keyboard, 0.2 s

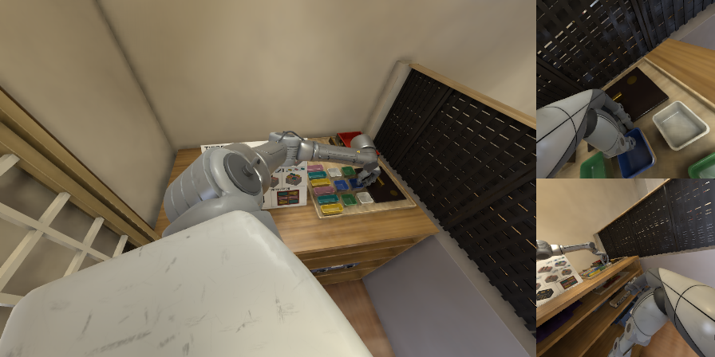R 150 639 -191, -37 52 77, 85 -14 50, 104, tips 9 -10 133, 25 112 135, 6 113 135, -11 113 131. L 452 661 557, -13 99 -2, -98 -14 -14, 13, tips 16 -36 135, 26 -65 136, 7 -66 135, -11 -43 71. Base. Head 64 48. Camera 695, 0 75 66, 100 0 0

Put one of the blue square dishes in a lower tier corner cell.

-
